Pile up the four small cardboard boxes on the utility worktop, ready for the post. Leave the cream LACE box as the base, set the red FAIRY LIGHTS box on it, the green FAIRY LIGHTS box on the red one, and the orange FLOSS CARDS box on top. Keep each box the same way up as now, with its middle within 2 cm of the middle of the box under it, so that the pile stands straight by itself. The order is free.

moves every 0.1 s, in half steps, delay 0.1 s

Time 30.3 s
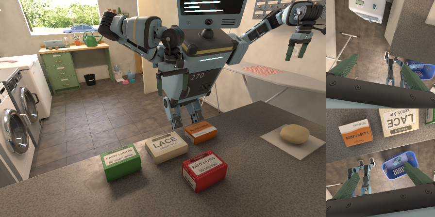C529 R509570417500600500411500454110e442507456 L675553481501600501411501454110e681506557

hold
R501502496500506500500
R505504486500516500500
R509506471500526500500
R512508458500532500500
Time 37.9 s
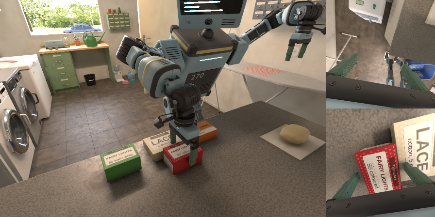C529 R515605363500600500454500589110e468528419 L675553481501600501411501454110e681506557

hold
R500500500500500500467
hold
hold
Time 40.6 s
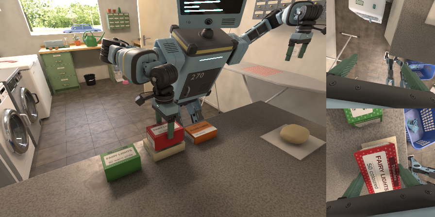C529 R499594379500600500454500589079e446530434 L675553481501600501411501454110e681506557

R500510500
R500510500
R501506502
R500500500500500500531
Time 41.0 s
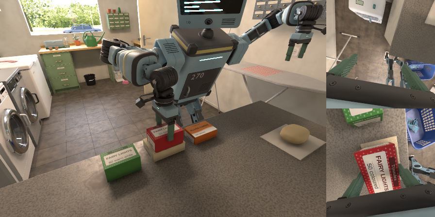C529 R499596379500600500454500589079e446530434 L675553481501600501411501454110e681506557

hold
hold
hold
hold
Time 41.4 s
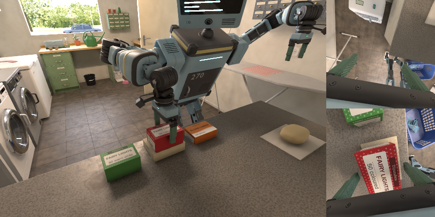C529 R499596379500600500454500589110e446530434 L675553481501600501411501454110e681506557

hold
R500498500
R495484497
R483470492500502500500
R459468478
R434472461
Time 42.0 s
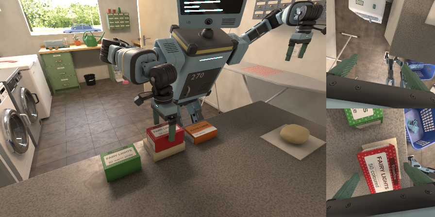C529 R498592378500600500454500589110e445530434 L675553481501600501411501454110e681506557

R419482451
R414494448500502500500
R413504450
R413512452
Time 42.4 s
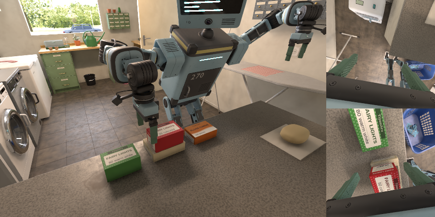C529 R481588369501600500455500589110e443531436 L675553481501600501411501454110e681506557

R420520455
R434526461499502502500
R456526474
R476524486
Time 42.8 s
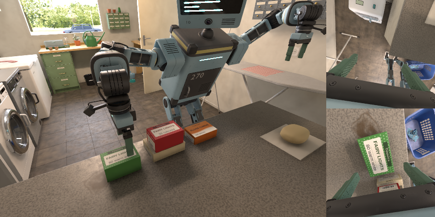C529 R464592359501600500456500590110e444533434 L675553481501600501411501454110e681506557

R490514494
hold
hold
R499520498
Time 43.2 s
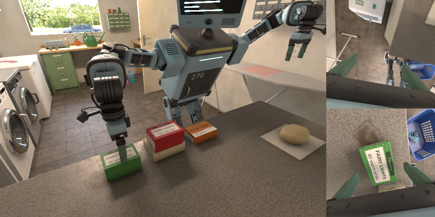C529 R461595357500600500456500590110e445534433 L675553481501600501411501454110e681506557

R497542497
R497562497
R497570497500498500500
R498560499
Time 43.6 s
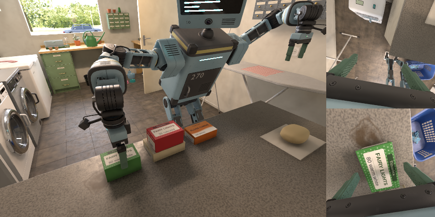C529 R461604357500600500456500590110e446536431 L675553481501600501411501454110e681506557

R500538500
R502516499
R500506500
R500500500
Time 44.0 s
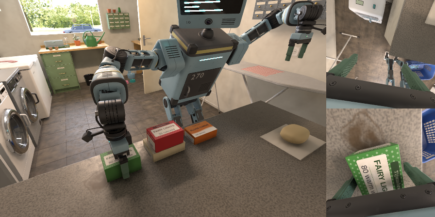C529 R460613356500600500455500589110e447539430 L675553481501600501411501454110e681506557

R500500500500500500467
hold
hold
R500500500
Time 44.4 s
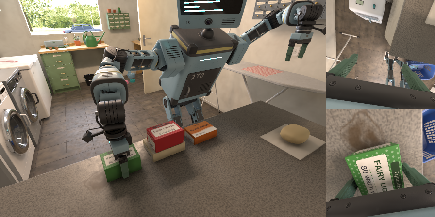C529 R460613356500600500455500589094e447539430 L675553481501600501411501454110e681506557

hold
hold
R500500500500500500497
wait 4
R500484500
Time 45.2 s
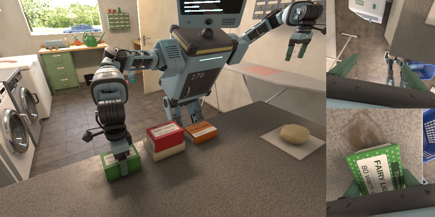C529 R461613356500600499455501589079e447539430 L675553481501600501411501454110e681506557

R502464501
R507436502
R512416507
R524406512
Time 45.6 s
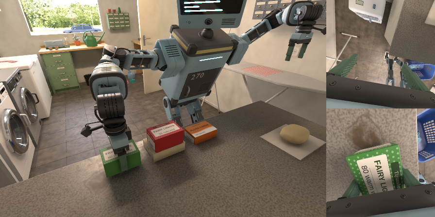C529 R461606357500600499455501589079e446537431 L675553481501600501411501454110e681506557

R534408518
R548418527e495480512
R561430536
R573450543
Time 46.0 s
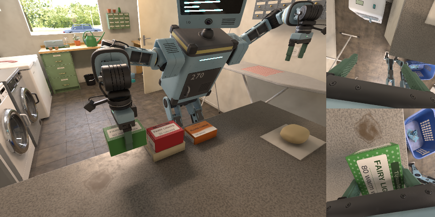C529 R468586361500600499455501589079e444531435 L675553481501600501411501454110e681506557

R582468547
R585490550
R585504550501498498500
R576518544
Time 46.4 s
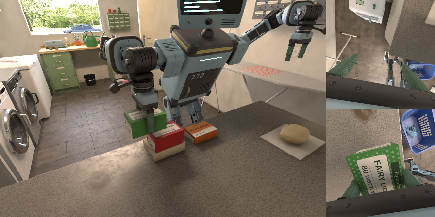C529 R485579371499600499455500589079e444527436 L675553481501600501411501454110e681506557

R563528537
R541532524
R522526513
R508516506
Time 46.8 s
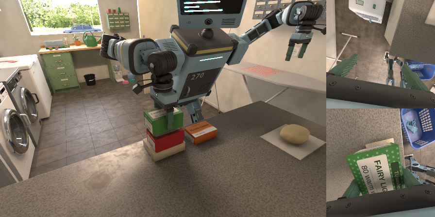C529 R499584379500600500454500589079e446526435 L675553481501600501411501454110e681506557

hold
hold
hold
R500500500
R500506500
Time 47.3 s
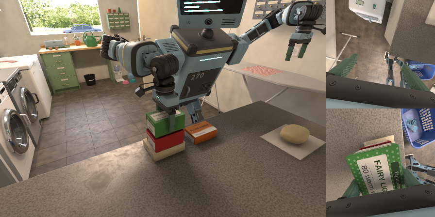C529 R500586380500600500454500589079e446527435 L675553481501600501411501454110e681506557

R500510500
R500510500
R500508500
hold
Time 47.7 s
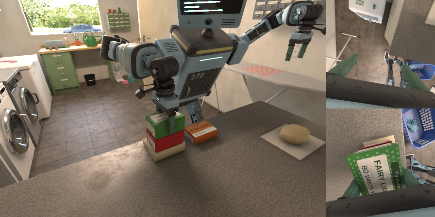C529 R500588380500600500454500589079e446527435 L675553481501600501411501454110e681506557

R500504500500500500531
hold
R500500500
hold
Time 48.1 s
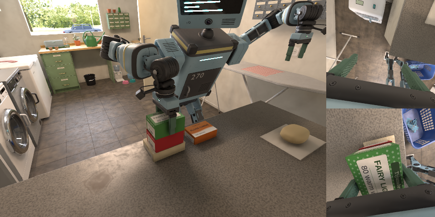C529 R500588379500600500454500589094e446527435 L675553481501600501411501454110e681506557

hold
hold
hold
hold
R507486504
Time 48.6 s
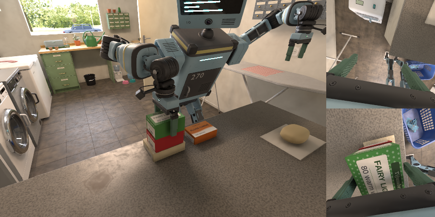C529 R500588380500600500454500589110e446527435 L675553481501600501411501454110e681506557

R521474511
R548478525
R574494539
R586512546
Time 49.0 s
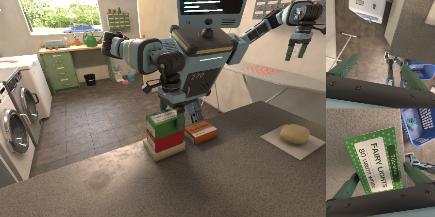C529 R507584383500600500454500589110e448524434 L675553481501600501411501454110e681506557

R589524547
R586534546
R584540546
R577544540
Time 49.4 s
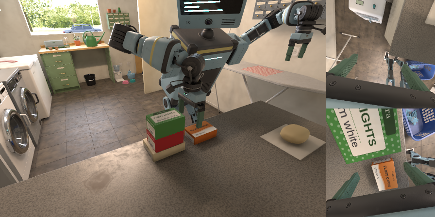C529 R527590394499600500454500589110e459517429 L675553481501600501411501454110e681506557

R562544533
R543540522
R522530513e519512485
R507516504e502514491
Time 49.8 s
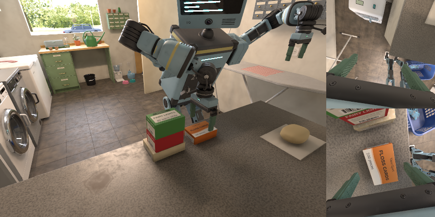C529 R539599400499600500454500589110e471515424 L675553481501600501411501454110e681506557

Re498504499
hold
hold
R499516502
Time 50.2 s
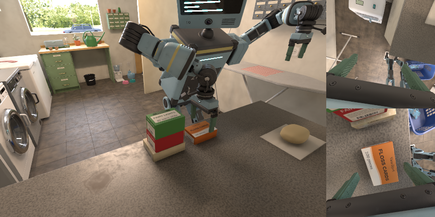C529 R539601400500600500454500589110e472516423 L675553481501600501411501454110e681506557

R499532502
R497548503
R499554502500498500500
R499548502
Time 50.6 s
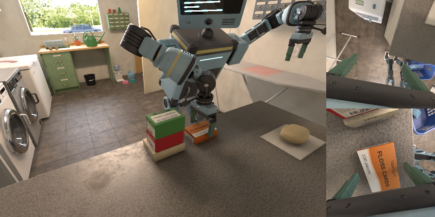C529 R539608401500600500454500589110e473518421 L675553481501600501411501454110e681506557

R500532500
R500514500
hold
R500500500
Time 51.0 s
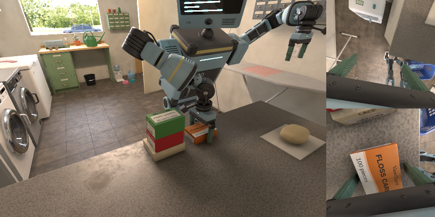C529 R539614401500600500454500589110e475521419 L675553481501600501411501454110e681506557

R500500500500500500467
hold
R500500500
hold
R500502500
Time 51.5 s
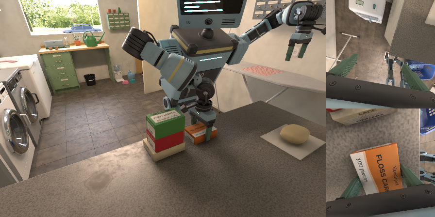C529 R539614401500600500454500589080e475521419 L675553481501600501411501454110e681506557

hold
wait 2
R500484500
R500462500
R498434499
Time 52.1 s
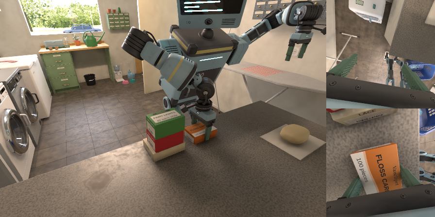C529 R539613401500600500454500589079e474520420 L675553481501600501411501454110e681506557

R495412497
R492398494
R487398491e470478526
R478398485500502500500
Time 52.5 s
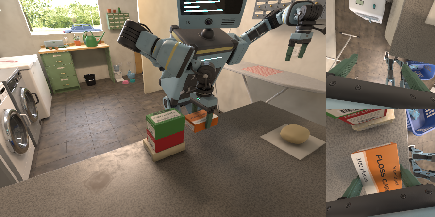C529 R538595400500600500454500589079e470514425 L675553481501600501411501454110e681506557

R471402483
R461406477
R449414472
R435432463
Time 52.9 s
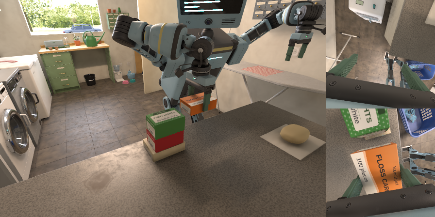C529 R531574397500600500454500589079e462511431 L675553481501600501411501454110e681506557

R422454456
R413482452
R413508450e460540506
R421528457
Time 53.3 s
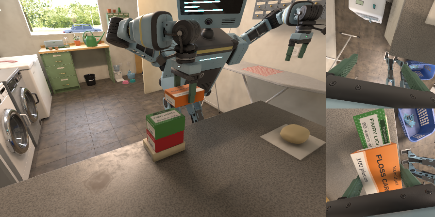C529 R515563388501600500454500589079e454513436 L675553481501600501411501454110e681506557

R436540467
R459538478
R480530489
R493516496
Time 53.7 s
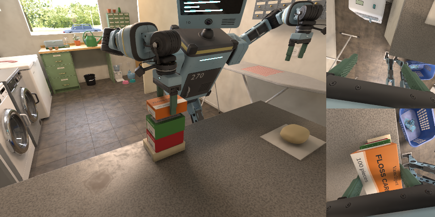C529 R501570380501600500454500589079e448521436 L675553481501600501411501454110e681506557

hold
R500500500
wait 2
R502504499
R500508500
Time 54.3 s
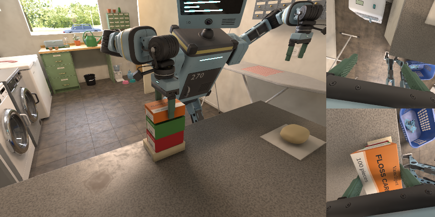C529 R500572380500600500454500589079e447522436 L675553481501600501411501454110e681506557

R500510500
R500510500
R500508500
R500506500500500500531
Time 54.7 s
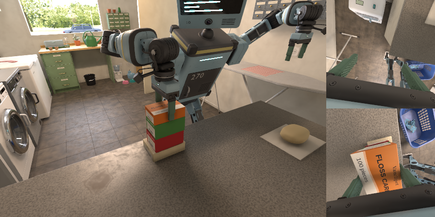C529 R500574379500600500454500589079e447523436 L675553481501600501411501454110e681506557

hold
hold
hold
hold
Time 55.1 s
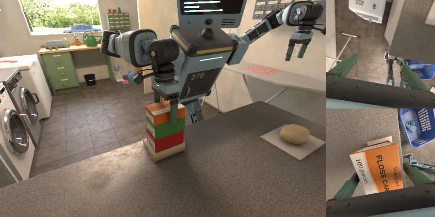C529 R500575379500600500454500589110e447523436 L675553481501600501411501454110e681506557

hold
R500484500
R499466502
R496442509
R491426521
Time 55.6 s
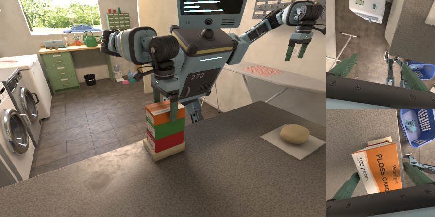C529 R500571380500600500454500589110e447522436 L675553481501600501411501454110e681506557

R482422536
R474428550
R467440562
R462454570e460516537
